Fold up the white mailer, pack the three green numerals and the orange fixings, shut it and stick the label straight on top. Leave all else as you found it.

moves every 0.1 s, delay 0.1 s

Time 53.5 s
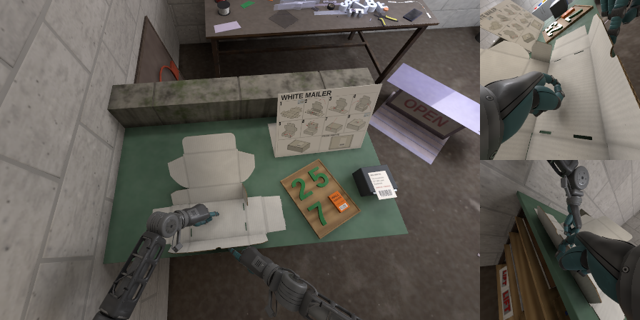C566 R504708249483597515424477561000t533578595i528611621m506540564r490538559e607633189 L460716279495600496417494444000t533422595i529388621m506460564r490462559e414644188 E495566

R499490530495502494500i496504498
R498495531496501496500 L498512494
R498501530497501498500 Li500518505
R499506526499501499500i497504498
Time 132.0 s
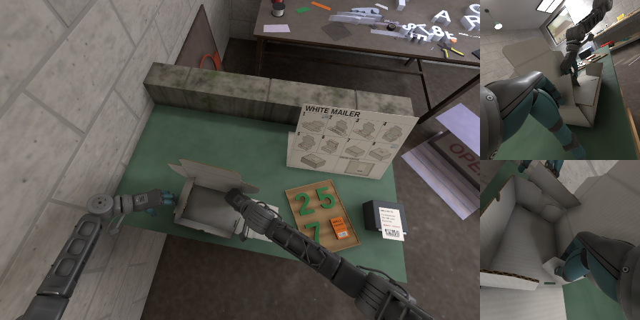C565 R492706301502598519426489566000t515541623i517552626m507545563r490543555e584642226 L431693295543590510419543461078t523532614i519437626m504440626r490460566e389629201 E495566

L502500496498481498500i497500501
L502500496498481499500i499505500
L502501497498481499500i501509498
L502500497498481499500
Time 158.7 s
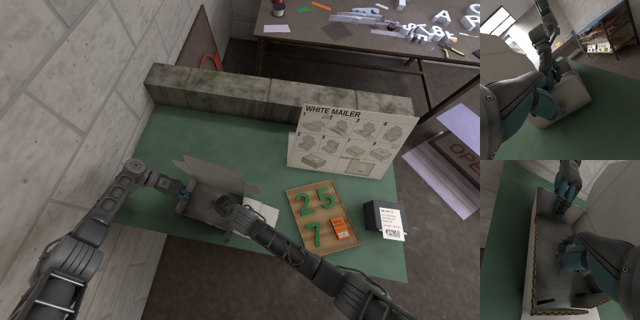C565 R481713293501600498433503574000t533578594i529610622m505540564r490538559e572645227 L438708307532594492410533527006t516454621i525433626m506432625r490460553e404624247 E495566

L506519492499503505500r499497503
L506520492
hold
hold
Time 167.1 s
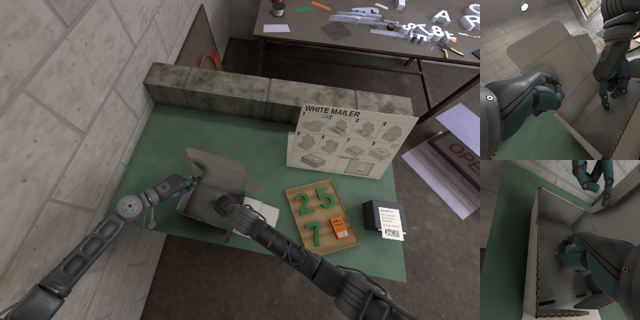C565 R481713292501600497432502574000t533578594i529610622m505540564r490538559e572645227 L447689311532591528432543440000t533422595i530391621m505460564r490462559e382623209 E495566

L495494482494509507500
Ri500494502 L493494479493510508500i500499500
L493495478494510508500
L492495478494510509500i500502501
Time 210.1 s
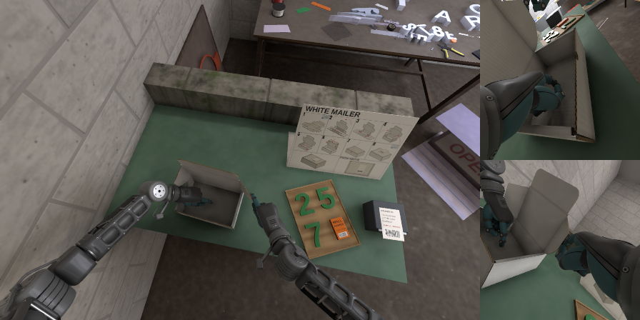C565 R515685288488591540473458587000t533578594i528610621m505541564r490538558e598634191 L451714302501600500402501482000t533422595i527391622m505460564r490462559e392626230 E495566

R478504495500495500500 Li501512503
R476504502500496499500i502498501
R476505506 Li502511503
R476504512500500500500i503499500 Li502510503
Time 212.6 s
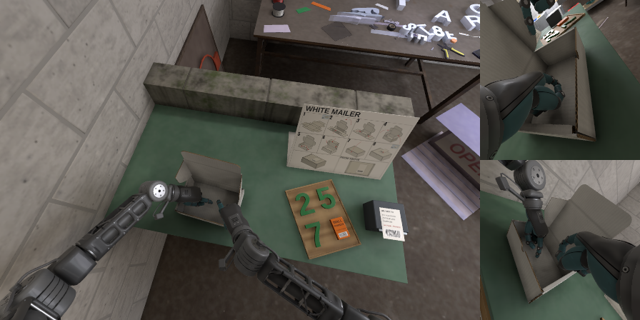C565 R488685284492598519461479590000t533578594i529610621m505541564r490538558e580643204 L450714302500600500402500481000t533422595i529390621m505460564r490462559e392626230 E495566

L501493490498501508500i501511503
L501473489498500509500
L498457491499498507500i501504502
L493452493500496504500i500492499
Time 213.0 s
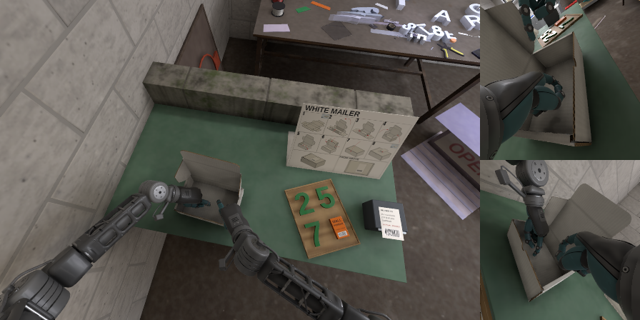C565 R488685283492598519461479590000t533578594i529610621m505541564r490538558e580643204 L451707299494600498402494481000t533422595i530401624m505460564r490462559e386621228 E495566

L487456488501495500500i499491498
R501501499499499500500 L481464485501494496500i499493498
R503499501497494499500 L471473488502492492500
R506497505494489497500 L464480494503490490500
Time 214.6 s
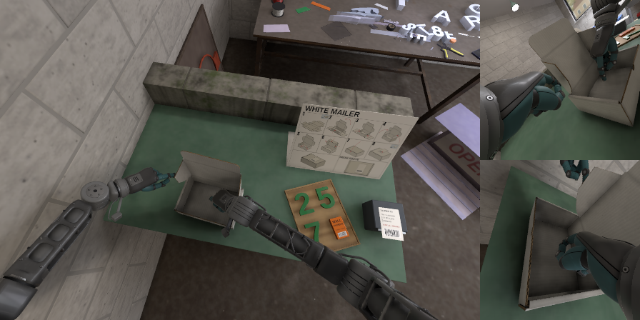C565 R481707294505600494428508569000t533578594i529610621m505541564r490538558e573643234 L424686315530593523424537446000t533422595i529390622m505460564r490462559e375615213 E495566

R501513500
hold
hold
hold
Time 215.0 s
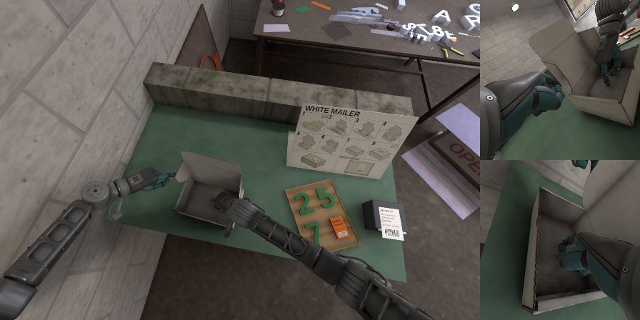C565 R481711294505600494428507569000t533578594i529610621m505541564r490538558e573643234 L424686315529593523424537446000t533422595i529390622m505460564r490462559e375615213 E495566

hold
hold
R500500501
R499499501
R499499501
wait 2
R500501500
R500506500
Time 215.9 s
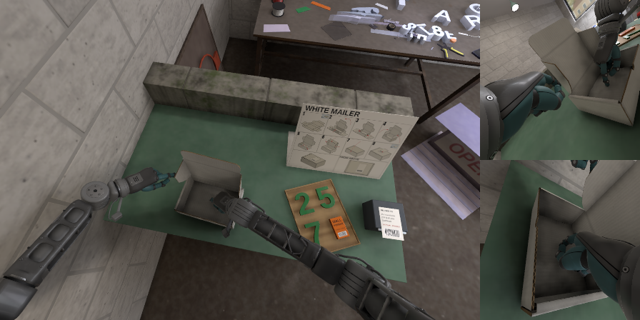C565 R481711295505600494428507569000t533578594i529610621m505541564r490538558e573643234 L424686315529593523424537446000t533422595i529390622m505460564r490462559e375615213 E495566

R500511500
R501513500
R503514498
hold
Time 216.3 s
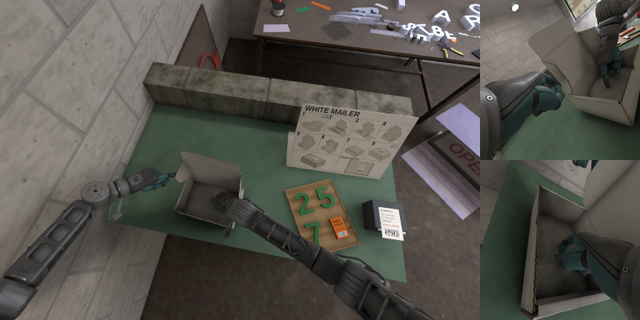C565 R481712295503600495428505569000t533578594i529609622m505541564r490538558e572643234 L424686315529593523424537446000t533422595i529390622m505460564r490462559e375615213 E495566

R504511496
hold
R503509497
Ri500497501
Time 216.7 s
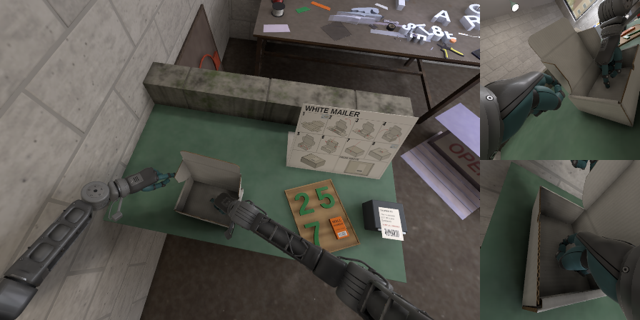C565 R481713295501600497428503570000t533578594i529612621m505541564r490538558e573643232 L424686315529593523424537446000t533422595i529390622m505460564r490462559e375615213 E495566

hold
Ri500496501
Ri500495502
Ri500495502
Le505507496
Ri500494502 Le510513492
R503510497 Le514517491
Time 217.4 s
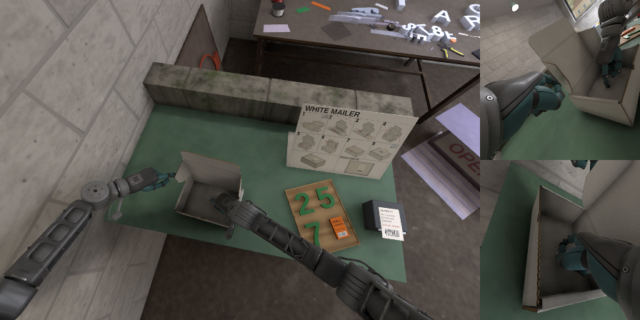C565 R481713295501600497428503570000t533578594i529612620m505541564r490538558e573643232 L424685315529593523424537446000t533422595i529390622m505460564r490462559e377617212 E495566

Le515517491
Le515517492
Ri500494503
hold
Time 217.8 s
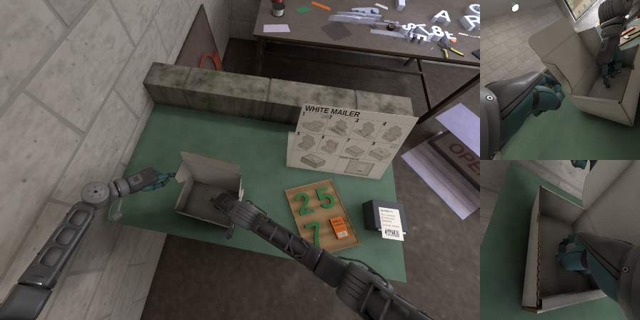C565 R481713295500600497428502570000t533578594i529612620m505541564r490538558e574644232 L424686315530593523424538446000t533422595i529390622m505460564r490462559e383623209 E495566

R503511497i499493503
Ri499492503
hold
Ri499492503 L500501499
L503502493501500497500
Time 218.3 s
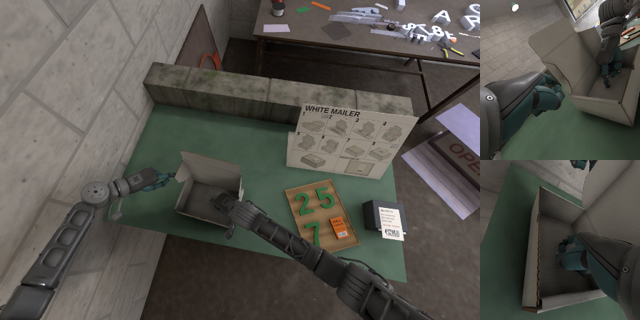C565 R481713295500600497428502570000t533578594i529611621m505541564r490538558e574643232 L424685315529593523424537446000t533422595i529390622m505460564r490462559e383623209 E495566

L508504487502501495500
L516505486502502495500
Ri499492503 L522505491501502498500
L526504496500500500500i500499499
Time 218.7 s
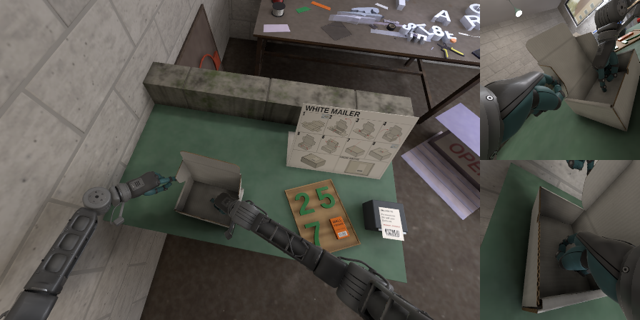C565 R481713295500600497428502570000t533578594i529611621m505541564r490538558e574643232 L429687311535590525426543449000t533422595i529390622m505460564r490462559e385626205 E495566

L528504499500497500500
Ri499492502 L528504502500494500500
R504511496 L526504505500492500500
L520502506500492500500
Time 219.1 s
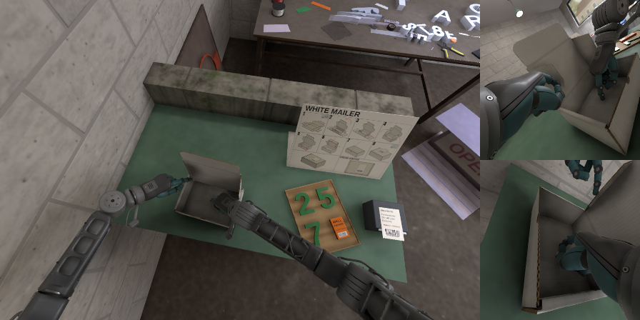C565 R481713295500600497428502570000t533578594i529611621m505541564r490538558e574643232 L440689311533591527429542444000t533422595i528391621m505460564r490462559e388628205 E495566

L514501505500492500500
Ri500491503 L508500503500494500500i501498499
L504500500
L500498491498502503500
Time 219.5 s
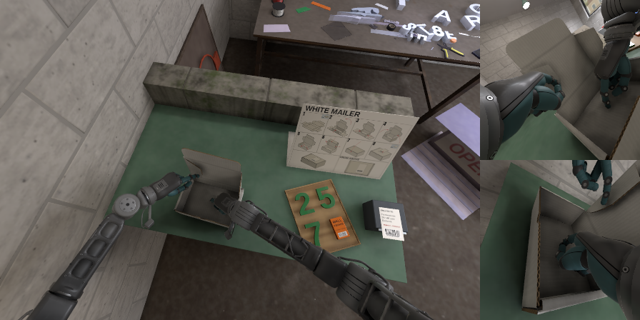C565 R481713295500600497428502570000t533578594i529611621m505541564r490538558e574643232 L445689313531590530434543438000t533422595i529391621m505460564r490462559e389629204 E495566

Ri499490504 L497496481495506506500
L494495476493509508500
L493495476493510508500i501499500
L494495478493510509500i500499500
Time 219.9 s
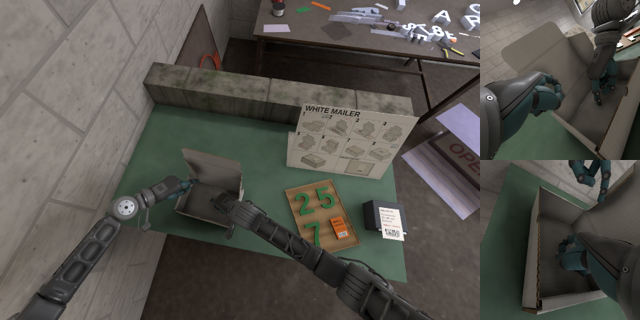C565 R481713295500600497428502570000t533578594i529610621m505541564r490538558e574643232 L443687306525595521426533441000t533422595i529389621m505460564r490462559e381622204 E495566

L492495479493510509500i500501501
L478496483494509507500
L462497487496508506500
Ri499490503 L453496493496506506500
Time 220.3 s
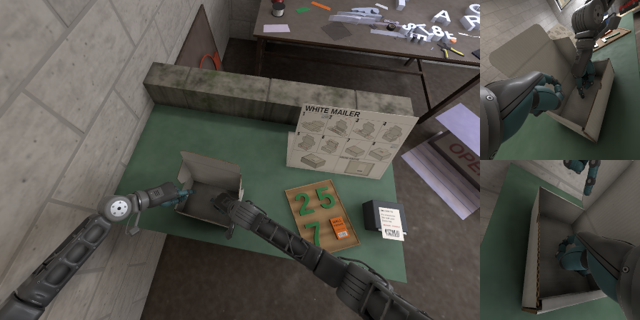C565 R481713295500600497428502570000t533578594i529611621m505541564r490538558e574643232 L439686299517598511416520449000t533422595i529390621m505460564r490462559e376617205 E495566

L452494497495502508500
L453491502494497509500
L455491504494494510500
L470494504496495507500
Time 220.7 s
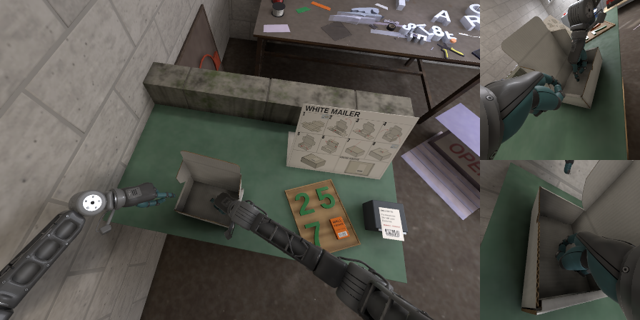C565 R481713295500600497428502570000t533578594i529610621m505541564r490538558e574643232 L416683297505600503414506450000t533422595i529390622m505460564r490462559e369606205 E495566

L488497502498498503500
L499500499
Ri500490503
hold
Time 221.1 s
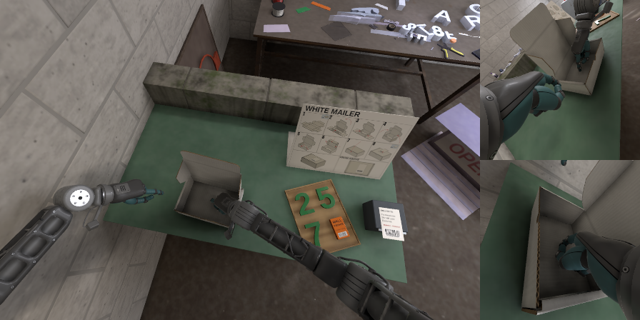C565 R481713295500600497428502570000t533578594i529610621m505541564r490538558e574643232 L411681298500600500415500447000t533422595i529390622m505460564r490462559e368605206 E495566

hold
hold
Ri499490503 L501501498
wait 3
R502489497496500493500
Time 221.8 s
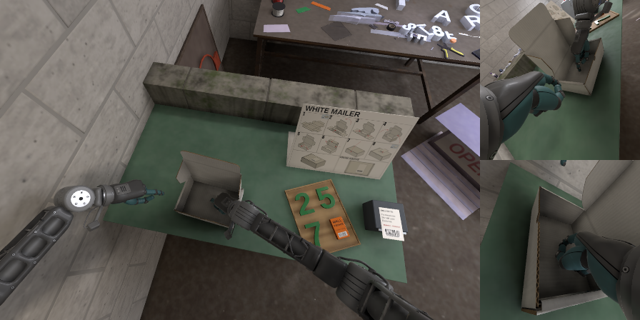C565 R481713295500600497428502570000t533578594i529610621m505541564r490538558e574643232 L411681298500600500415500447000t533422595i529390622m505460564r490462559e368605205 E495566

R501467497496500492500
R500450496497501494500i499496501
R504448493499503497500i500506498
R511455482502505500500i501508498
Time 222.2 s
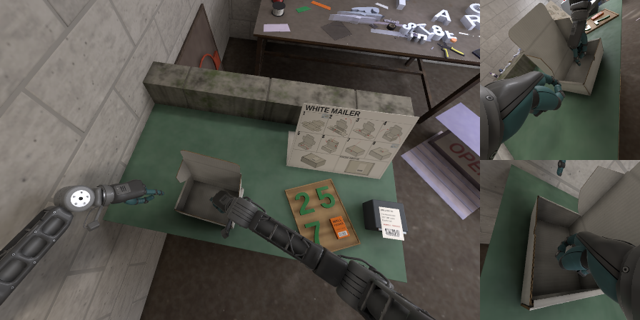C565 R482699294506600494429509570000t533578594i528602624m505541564r490538558e575643233 L411681298500600500415500447000t533422595i529390622m505460564r490462559e368604206 E495566

R519463474504508502500i501507498
R526471469505511503500
R531476470506514503500
R534482472507516503500
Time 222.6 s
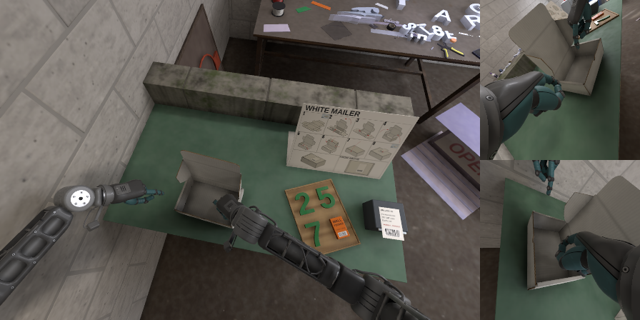C565 R490684283503600500439502579000t533578594i529610621m505541564r490538558e586642219 L411681298500600500415500447000t533422595i529390622m505460564r490462559e368605206 E495566

R536487475506518503500
R538490477506518502500e527485458
R535491479506517502500e524484462
R523494487504511501500e514489476
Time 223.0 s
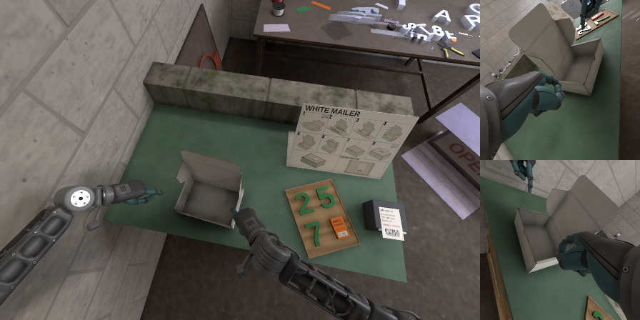C565 R503679275500600507458494591000t533578594i529610621m505541564r490538558e594639205 L411681298500600500415500447000t533422595i529390622m505460564r490462559e368605206 E495566

hold
hold
hold
R500500499
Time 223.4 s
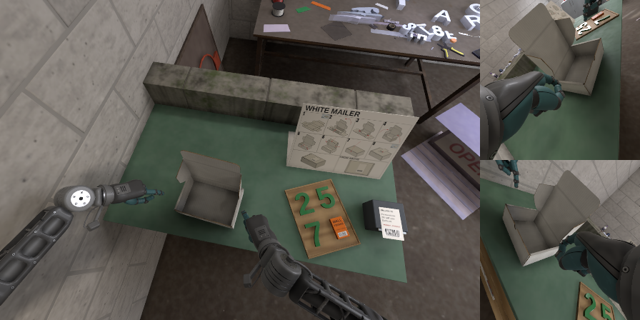C565 R509677272500599511467490594000t533578594i529610621m505541564r490538558e598636199 L411681298500600500415500447000t533422595i529390622m505460564r490462559e368605206 E495566

hold
Rt500498502m500499500
Rt499485516i498499501m500498512r500500501
Rt493453531i496497502m500508538r500501503
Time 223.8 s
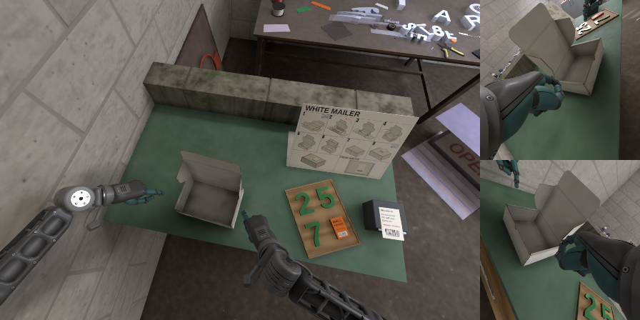C565 R509677271500599510467490594000t533574599i528610622m505539568r490538559e598636199 L411681298500600500415500447000t533422595i529390622m505460564r490462559e368605206 E495566

Rt488427527i496496503m500542556r500501505
Rt486432512i497497502m503564544r500501505
Rt488454498m502548519r500501504
Rm499529502r500501503
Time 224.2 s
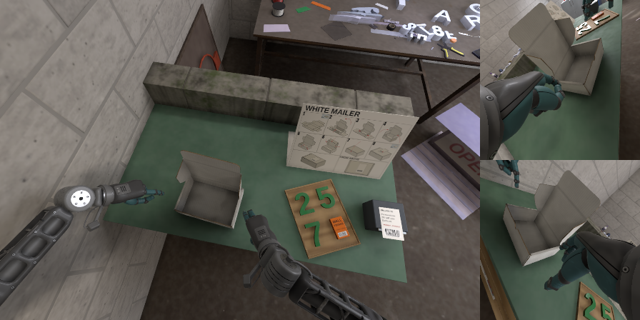C565 R509677271500599510467490594090t518496626i524607624m507595626r490539564e598636199 L411681298500600500415500447000t533422595i529390622m505460564r490462559e368605206 E495566

hold
Rr500501501
hold
hold
Le508513494
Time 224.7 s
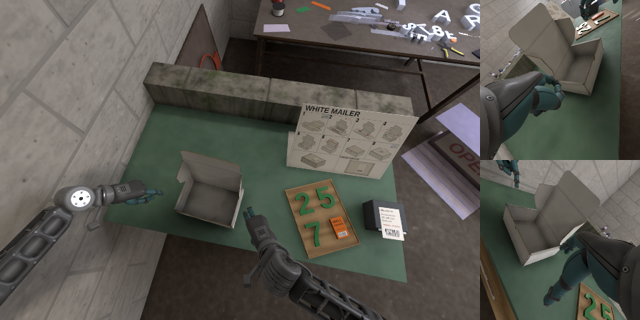C565 R509677271500599510467490594096t515488623i524606624m506606625r490540566e598636199 L411681298500600500415500447000t533422595i529390622m505460564r490462559e368605206 E495566

Le516525490
L501501500e521530489
Le522529490
Le525529492
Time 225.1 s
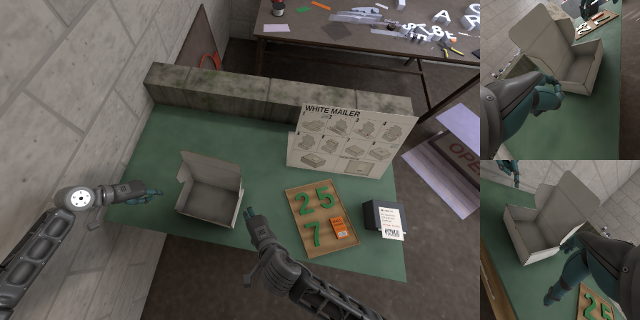C565 R509677271500599510467490594096t515488623i524606624m506606625r490540566e598636199 L411682298500600500415501447000t533422595i529390622m505460564r490462559e376616201 E495566

Le527529493
Le529528495
Le531528497
Le533526500
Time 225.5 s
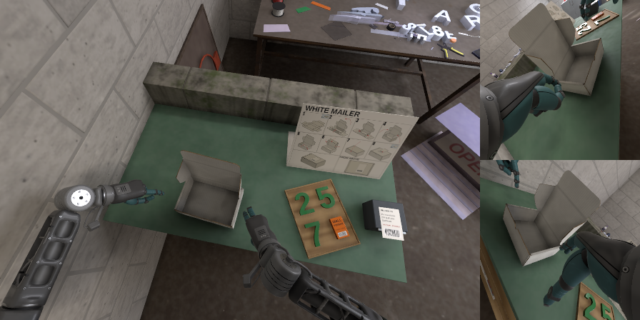C565 R509677271500599510467490594096t515488623i524606624m506606625r490540566e598636199 L411682298501600500415501447000t533422595i529390622m505460564r490462559e388628199 E495566

Le534524502
Le524516502
hold
hold
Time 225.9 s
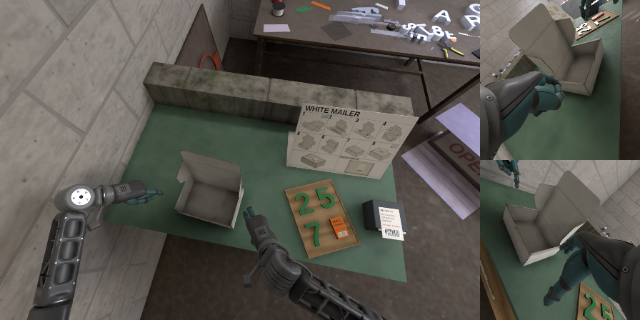C565 R510678272500599510467490594096t515488623i524606624m506606625r490540566e598636199 L411682298501600500415501447000t533422595i529390622m505460564r490462559e397634199 E495566

hold
hold
R500501500
hold
R500501500e500494499 L500501500e502495500
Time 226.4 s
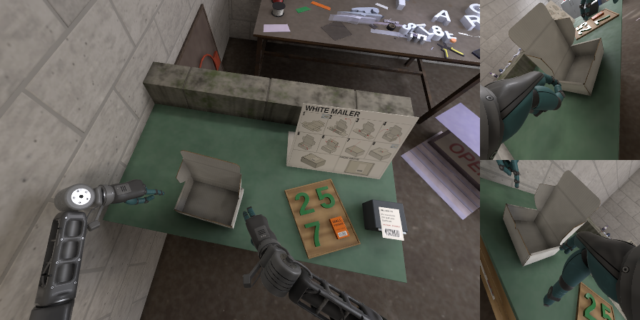C565 R509678271500599510467490594096t515488623i524606624m506606625r490540566e598636199 L411682298500600500415500447000t533422595i529390622m505460564r490462559e397634199 E495566

Re500489499 Le503491500
Re500485499 Le504487501
Re499483499 Le504486501
Re499481499 Le505483501
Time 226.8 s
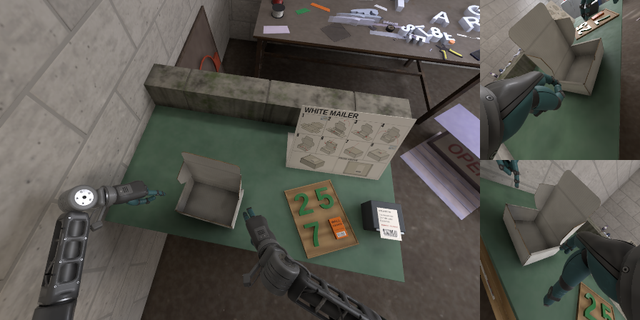C566 R510683268500599510467490594096t515488623i524606624m506606625r490540566e599636195 L411687293500600500416500446000t533422595i529390622m505460564r490462559e400635195 E495566

Re499480500 Le505483502
Re499480500 Le505483502
Re498482500 Le505483502
Re498484500 L501500500e504485502
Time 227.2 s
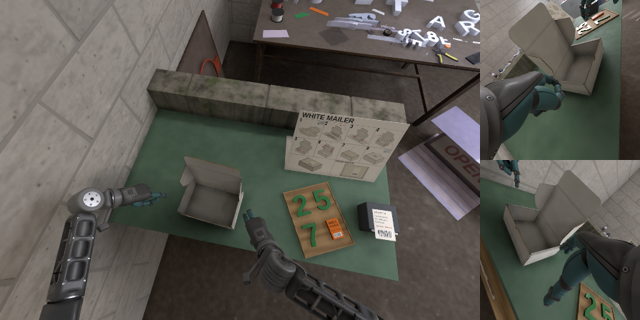C566 R515688267500599510467490594096t515488623i524606624m506606625r490540566e603633194 L416693293500600500415500447000t533422595i529390622m505460564r490462559e407633196 E495566

Re498487500 Le503488502
R501499500e499490500 L500499500e502491501
Re499494500 Le502494501
hold
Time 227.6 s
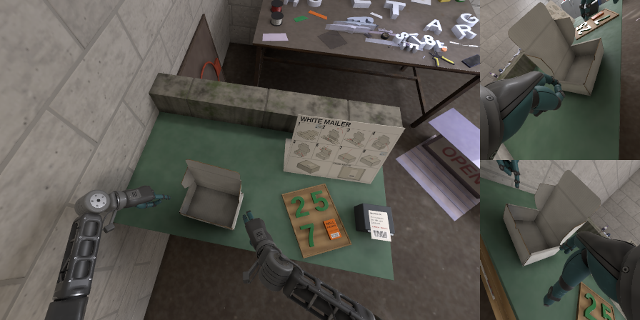C566 R511698267500599510468490594096t515488623i524606624m506606625r490540566e598639193 L413702294500600500415500447000t533422595i529390622m505460564r490462559e403639197 E495566

hold
hold
hold
R501500499 L501500500 B500501500
R503500499 L503500499 B501503500
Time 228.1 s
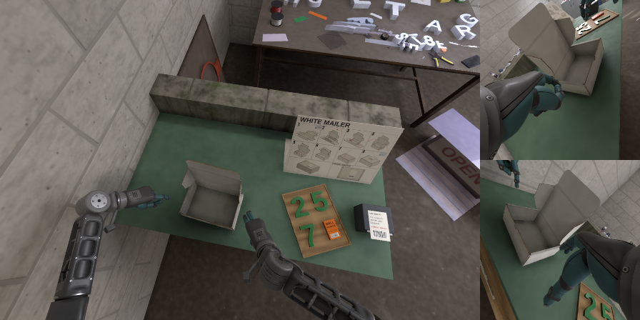C566 R511699267500599510468490594096t515488623i524606624m506606625r490540566e598639193 L413703294500600500415500447000t533422595i529390622m505460564r490462559e403640197 E495566

R505500499 L505500498 B502505499
R506499500 L506499499 B502506499
R507500498 L507499498 B502507499
R509500497 L509500497 B502509499
